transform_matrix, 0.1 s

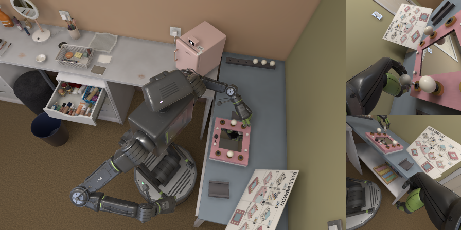R 235 -244 119, -18 20 -96, 65 76 3, 26, tips 15 18 124, 15 75 126, 6 43 74, -10 40 66, -21 39 59. L 319 410 106, 46 10 -88, -77 55 -33, 28, tips 15 -25 124, 24 -66 125, 6 -70 125, -10 -42 56, -22 -42 51. Base. Camera 406 -414 1441, -31 38 -87, 78 62 0
right matrix: -0.735 0.653 -0.180 0.235 0.623 0.756 0.200 -0.244 0.267 0.035 -0.963 0.119; gripper: 0.026; thumb: 0.015 0.018 0.124; index: 0.015 0.075 0.126; middle: 0.006 0.043 0.074; ring: -0.010 0.040 0.066; little: -0.021 0.039 0.059
left matrix: -0.455 -0.765 0.456 0.319 -0.827 0.552 0.101 0.410 -0.329 -0.331 -0.884 0.106; gripper: 0.028; thumb: 0.015 -0.025 0.124; index: 0.024 -0.066 0.125; middle: 0.006 -0.070 0.125; ring: -0.010 -0.042 0.056; little: -0.022 -0.042 0.051
base: 0.000 0.000 0.000

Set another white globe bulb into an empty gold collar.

right matrix: -0.735 0.653 -0.180 0.236 0.623 0.756 0.200 -0.244 0.267 0.035 -0.963 0.119; little: -0.022 0.039 0.059
left matrix: -0.455 -0.765 0.456 0.319 -0.828 0.552 0.101 0.410 -0.329 -0.331 -0.884 0.105; gripper: 0.013; thumb: 0.015 -0.036 0.121; index: 0.023 -0.063 0.124; middle: 0.007 -0.062 0.123; ring: -0.010 -0.043 0.056; little: -0.021 -0.042 0.051
